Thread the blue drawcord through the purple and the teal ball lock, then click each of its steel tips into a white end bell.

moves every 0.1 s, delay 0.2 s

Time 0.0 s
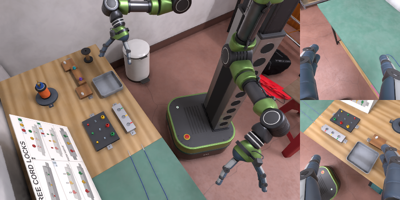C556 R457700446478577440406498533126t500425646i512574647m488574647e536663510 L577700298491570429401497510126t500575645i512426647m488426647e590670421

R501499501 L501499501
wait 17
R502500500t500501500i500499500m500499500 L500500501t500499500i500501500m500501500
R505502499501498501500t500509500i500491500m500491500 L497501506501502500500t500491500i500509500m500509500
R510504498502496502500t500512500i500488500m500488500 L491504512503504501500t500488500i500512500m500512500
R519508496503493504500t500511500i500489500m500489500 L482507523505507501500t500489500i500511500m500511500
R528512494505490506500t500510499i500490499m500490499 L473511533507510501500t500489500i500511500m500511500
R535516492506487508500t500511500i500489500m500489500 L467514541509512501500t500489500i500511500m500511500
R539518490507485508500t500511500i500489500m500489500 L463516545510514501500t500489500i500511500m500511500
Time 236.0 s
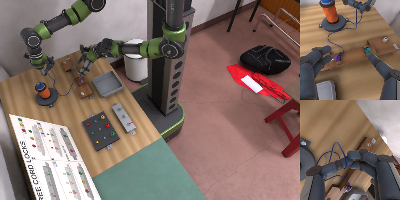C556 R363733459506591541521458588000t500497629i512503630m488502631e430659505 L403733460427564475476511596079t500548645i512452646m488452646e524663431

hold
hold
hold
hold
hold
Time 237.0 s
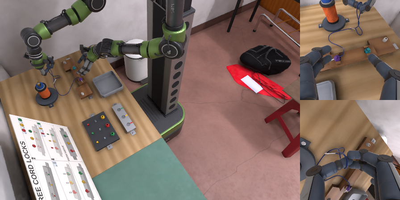C556 R363733459506591541521458588000t500497629i512503630m488502631e430659505 L403733460427564475476511596079t500548645i512452646m488452646e524663431

hold
hold
hold
hold
hold
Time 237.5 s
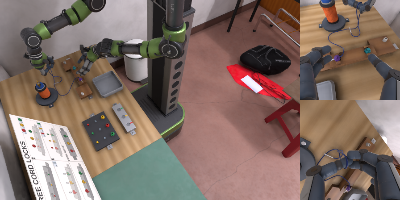C556 R363733459506591541521458588000t500497629i512503630m488502631e430659505 L403733460427564475476511596079t500548645i512452646m488452646e524663431

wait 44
R499501501
R497502502t500500498i500500499m500500498
R494505504t500489500i500511500m500511500
R491507506t500485500i500517500m500519500
R489509508t500484500i500514500
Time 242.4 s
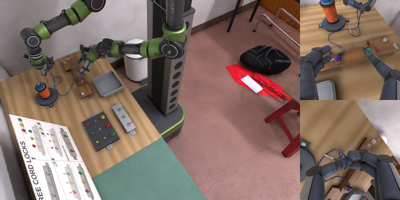C556 R362734460506591542521458588000t500494629i512505630m488504630e429659505 L403733460427564475476511596079t500548645i512452646m488452646e524663431

R487510509t500487500i500512500m500513500
R487510510m500506500
R487510510498500500500i500504501
R489510511496500500500
R490511512495500501500
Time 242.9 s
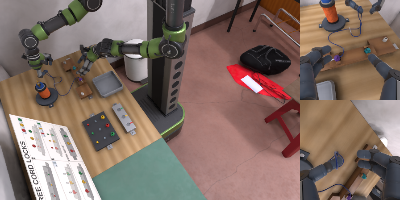C556 R357738463506591541521459589029t500476629i512522630m488522631e425658504 L403733460427564475476511596079t500548645i512452646m488452646e524663431

R490511513494500501500
R491511514493500501500
R490510514492500500500
R490510513492500500500
R491510512491500501500
